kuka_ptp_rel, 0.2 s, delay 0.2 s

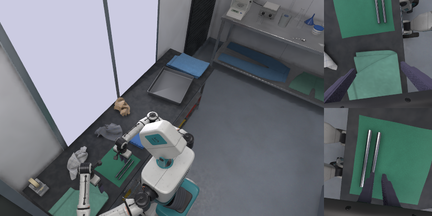R joints 84 9 -85 96 85 -94 -8, 396 30 52, 0 0 -100, 100 8 0, 20. L joints 85 65 -63 114 97 -111 -37, 393 310 167, 0 0 -100, -100 -5 0, 128. Torso joints 255. Base. Camera -202 532 1639, 33 -53 -78, -81 -58 6

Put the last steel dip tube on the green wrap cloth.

R: PTP_REL {A1 -0.18, A2 6.10, A3 0.79, A4 0.14, A5 0.12, A6 0.01, A7 -8.17}
R: GRIP(23.2)
